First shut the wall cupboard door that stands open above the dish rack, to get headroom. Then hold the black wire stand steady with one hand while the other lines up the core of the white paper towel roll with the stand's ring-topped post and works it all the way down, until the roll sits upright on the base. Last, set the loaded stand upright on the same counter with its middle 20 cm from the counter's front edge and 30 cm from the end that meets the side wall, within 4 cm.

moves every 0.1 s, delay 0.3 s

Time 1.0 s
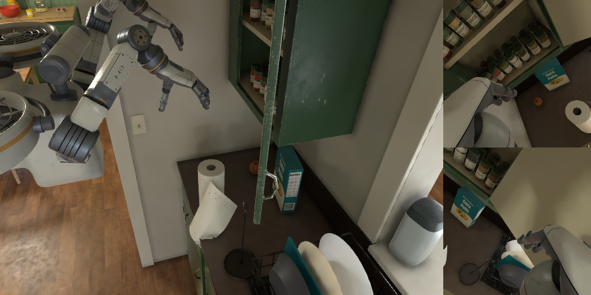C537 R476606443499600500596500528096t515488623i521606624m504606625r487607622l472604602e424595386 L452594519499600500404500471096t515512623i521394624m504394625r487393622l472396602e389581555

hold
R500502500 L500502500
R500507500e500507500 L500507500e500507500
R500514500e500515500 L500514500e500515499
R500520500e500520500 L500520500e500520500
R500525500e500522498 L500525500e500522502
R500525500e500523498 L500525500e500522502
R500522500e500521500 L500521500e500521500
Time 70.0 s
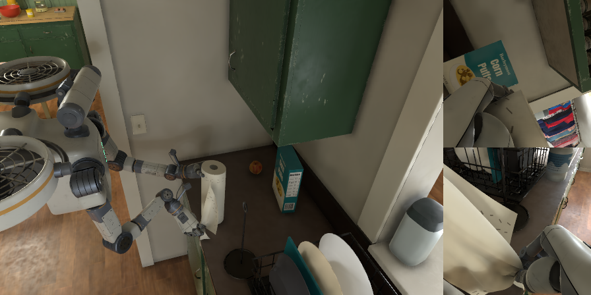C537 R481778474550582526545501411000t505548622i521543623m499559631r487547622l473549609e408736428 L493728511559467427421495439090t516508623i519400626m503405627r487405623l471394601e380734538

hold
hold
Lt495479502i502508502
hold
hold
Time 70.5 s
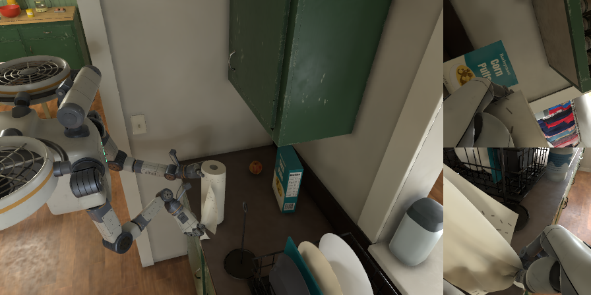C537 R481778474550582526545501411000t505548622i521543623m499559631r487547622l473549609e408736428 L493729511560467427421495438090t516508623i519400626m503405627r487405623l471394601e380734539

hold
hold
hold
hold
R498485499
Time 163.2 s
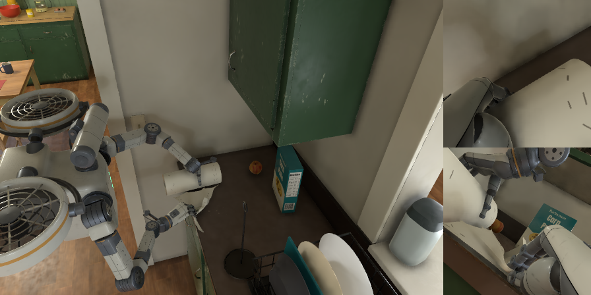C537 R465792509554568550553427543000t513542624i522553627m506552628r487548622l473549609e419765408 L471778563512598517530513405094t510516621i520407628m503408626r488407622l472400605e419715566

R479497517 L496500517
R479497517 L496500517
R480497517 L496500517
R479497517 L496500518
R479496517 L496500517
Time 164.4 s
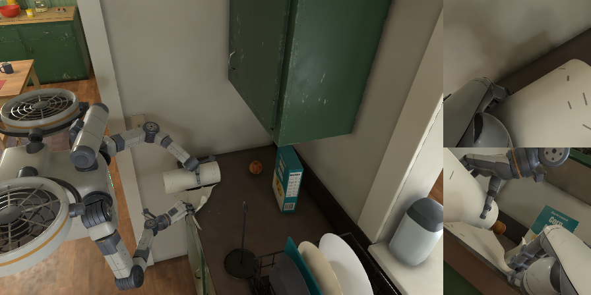C537 R462792511554568550553427543000t513542624i522553627m506552629r487548622l473549609e418766411 L470778565512598516529512405094t510516621i520407628m503408626r488407622l472400605e416714568

R479497516 L496499515
R479497516 L496499515
R479497516 L496499515
R479497515 L496499514
hold
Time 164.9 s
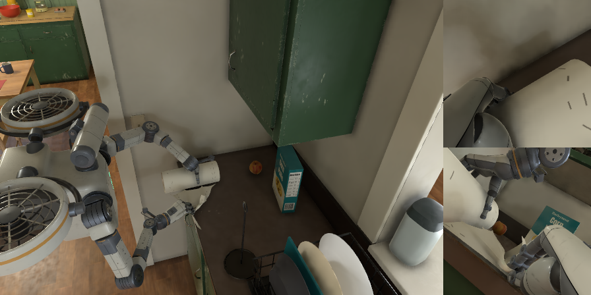C537 R461792513554568550552427543000t513542624i522553627m506552629r487548622l473549609e418767411 L469778566512598517529512405094t510516621i520407628m503408626r488407622l472400605e416714569

hold
hold
R480497515 L497499514503499500500
R480497516 L496500515
R479497516 L496500515
R479497515 L497500515
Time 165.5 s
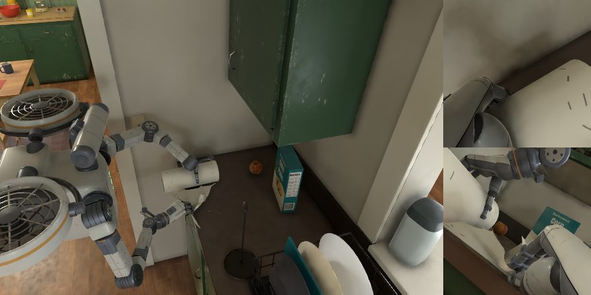C537 R460792513554568550552427543000t513542624i522553627m506552629r487549622l473549609e417767412 L468778567512598517529513405094t509516621i520407628m503408626r488407622l472400605e415714570

R479497515 L497500515
R479497516 L496500515
R479497516 L496500515
R479497515 L496500515
hold
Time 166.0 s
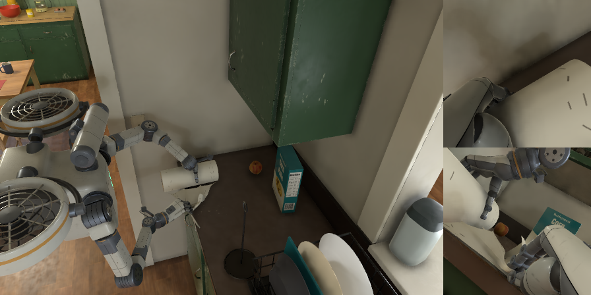C537 R459792515554568550552427543000t513542624i522553627m506552629r487549622l473549609e417768413 L467778568512598517528513405094t509516621i520407628m503408626r488407622l472400605e414714571

hold
R481497513
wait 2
R480497514 L498500513
R479497515 L497500514
R479496515 L496500515503499500500
R478496515 L496500515
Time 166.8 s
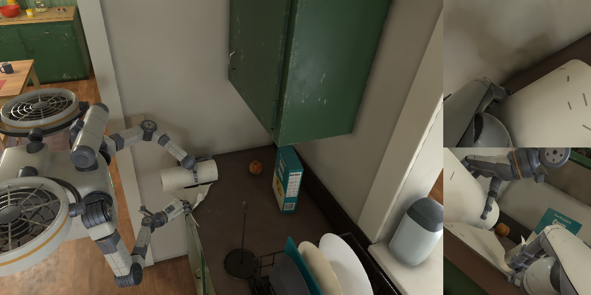C537 R458792516554568550552427543000t513542624i522553627m506552629r487549622l473549609e416768414 L467778569512598517528513405094t509516621i520407628m503408626r488407622l472400605e413714571

R478497515 L496499515
R479497515 L497499515
R479497515 L497499514
R479497515 L497499514
hold
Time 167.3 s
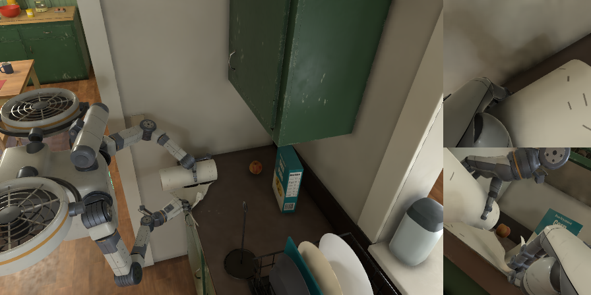C537 R457792517554568550552427543000t513542624i522553627m506552629r487549623l473549609e416769415 L466778570512598517527513405094t509516621i520407628m503408626r488407622l472400605e412714572

hold
L498499512
hold
R480496512
R479496513 L497499513
R479497514 L497499514
R478497515 L497500515
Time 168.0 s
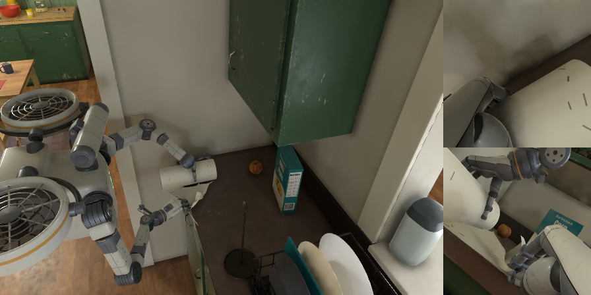C537 R457792518554568550552427543000t513542624i522553627m506552629r487549623l473549609e415769416 L465778571512598517527513405094t509516621i520407628m503408626r488407622l472400605e411714573

R478497515 L497500515
R478497515 L496500515
R478497515 L496500515
R478497514e499501505 L496500515503499500500
R478497514 L497500514
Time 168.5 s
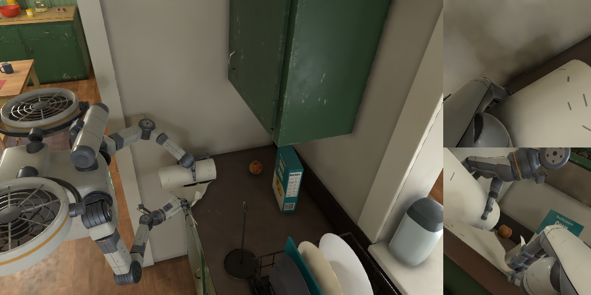C537 R455791519554568550552427543000t513542624i522553627m506552629r487549623l473549609e415769417 L464778572512598517527513405093t509516621i520407628m503408626r488407622l472400605e410714574

L497500514
hold
hold
hold
R479497513 L497500512
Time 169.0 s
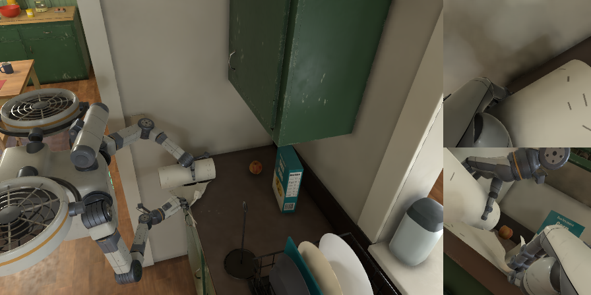C537 R455791520554568550552427543000t513542624i522553627m506552629r487549623l473549609e415769418 L464778573513598516527513404094t509516621i520407628m503408626r488407622l472400605e409714574

R478497513 L496500512
R477497513 L496500513
R477496513 L496499513
R477497514 L495499512
R478497513 L495499512
R478497512 L496499511
R478496512 L496499511
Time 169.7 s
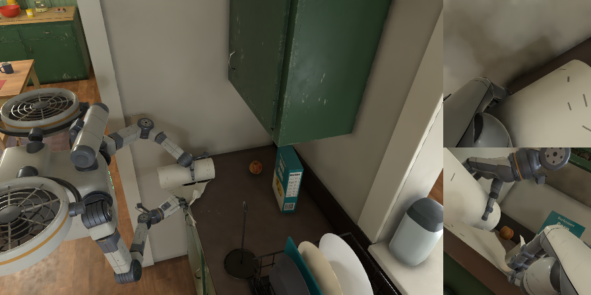C537 R453791520554568550552427543000t513542624i522553627m506552629r487550623l473549609e415770418 L463778573512598517527513404093t509516621i520407628m503408626r488407622l472400605e408713575

hold
hold
hold
R479497511 L497499510
R478497512 L496499511
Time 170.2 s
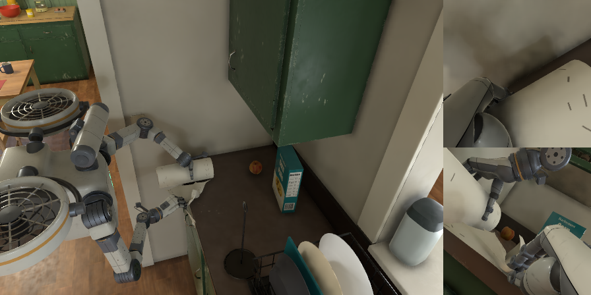C537 R452791521553568550552427544000t513542624i522553627m506552629r487550623l473549609e414770419 L461778574512598517527513405093t509516621i520407628m503408626r488407622l472400605e407713576

R478497513 L496499512
R478497512 L496499512e499496501
R477497512 L496499511
R477497512 L496500511503499500500
R477496513 L496500512
R477496512 L496500512
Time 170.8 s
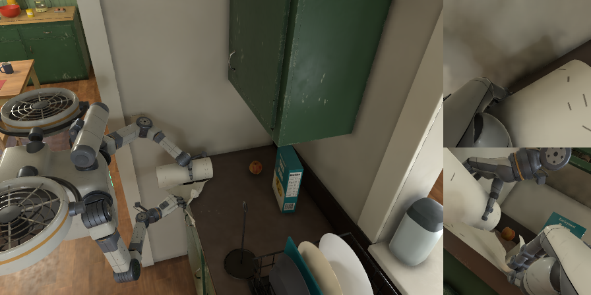C537 R451791522554568550552427543000t513542624i522553627m506552629r487550623l473549609e413770420 L460778575512598517527513405093t509516621i520407628m503408626r488407622l472400605e406712576

R487499505 Lt508466504i500510501r500504500
Lt511468504i499511501m500510499r499507501
hold
Lt513469504
hold
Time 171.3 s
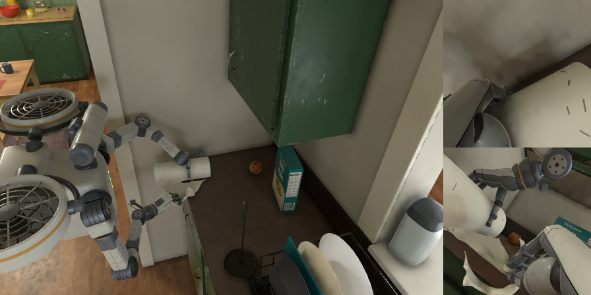C537 R445790526551568553551426544000t514543624i522553627m507553629r488547622l473549609e411771421 L458778577512598518526515405091t505512621i521406627m504406626r488404621l472400605e405712577

L502499503501498499500
R499497498e501496497 L502494503t514469504e501495500
R498488498e501488497 L502486503e502487499
R498480497e500481497 L502477503e502480499
R498476497e500478497 L502473502e501477500
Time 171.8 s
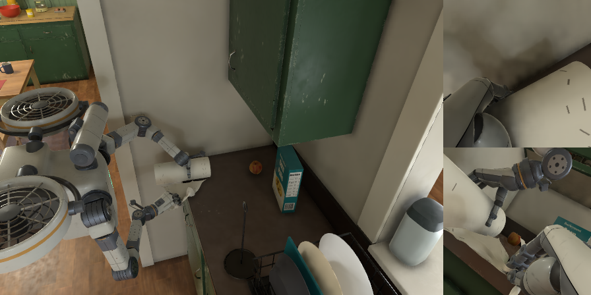C537 R445790526551568553551426544000t514543624i522553627m507553629r488547622l473549609e411771421 L458778577512598518526514404091t506512622i521406627m504406626r488405622l472400605e405712577

R498476498e500479498 L502473503e501477500
R499479498e499479498 L502476503e501479499
R499483498e499479498 L502480503e502480499
R498489497e499481498 L502486502e503483498
hold
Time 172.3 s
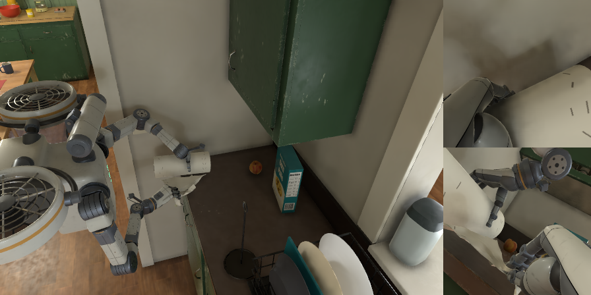C537 R445777526551568553551426544000t514543624i523553627m507553629r488547622l473549609e412760421 L458765577512598518526514404091t509512622i521406627m504406626r487406622l472400605e405700578

hold
hold
Lt510470503i499512501m499510499r501506500
hold
R502499496t504528486i497480491m498486492r500502501l499502501 L505496501
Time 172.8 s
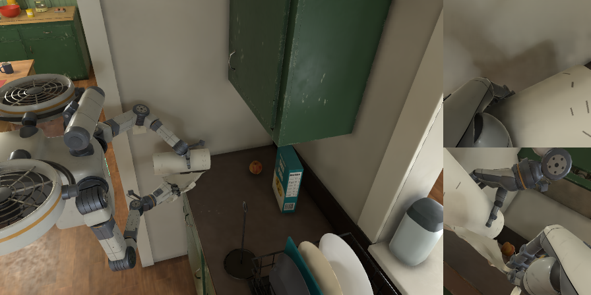C537 R445774526551568553551426544000t514543624i523553627m507553629r488547622l473549609e412755421 L458763577512598518526514404091t509512622i521406627m504406626r487406622l472400605e405696577

R512496493t502507496i498498499m497503498r499513502l496514504 L513493495
R522492490t501476501i500524501m498522499r498530503l497532502 L521489489
R529489487t502461501i501537499m500539499r500538500l500536499 L525486484t508471504i499512502
R531487484t500458501i500531498m500532499r501527499 L527486480t502473503i499514502r501505500
R529486482t500477499i499518497m500516497l501512497 L527486479t494471503i500518501m501517498r501505500
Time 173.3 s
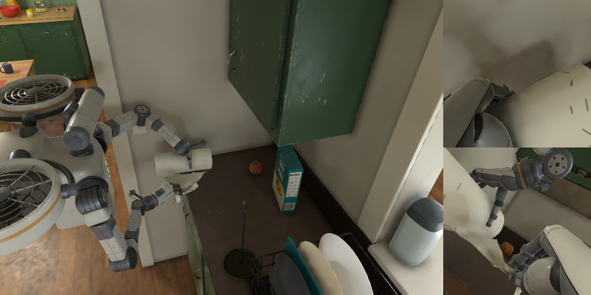C537 R448773524551568553551427544000t514544623i521556627m504555627r487554623l470557612e413755420 L461761575512598518526515405090t512511622i520405627m503406625r488406622l472400605e407696576

R527486480m500505498r501507498l502507498e519486480 L528486478t492466504i501522500r501505500
R526487479m500502499 L527486479
R526487479l502503499 L526486479t495463504i500517500m501514499r501505500
R526486480 L526486480
R525487481 L525487481t496465504i500517500m500515499
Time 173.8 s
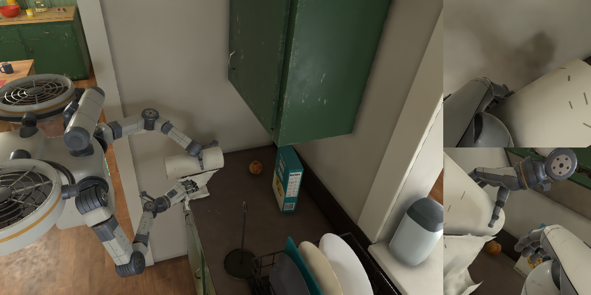C537 R465765514551568553552427545073t515503624i521591625m504590625r488590622l472592608e424747410 L477753564512597520528516405090t513512623i520407627m504408625r488408622l472400605e422695563

R521490484 L521489484
R514493489 L514492488
R506495495
L501498499t497467504
R500500500 L500499501
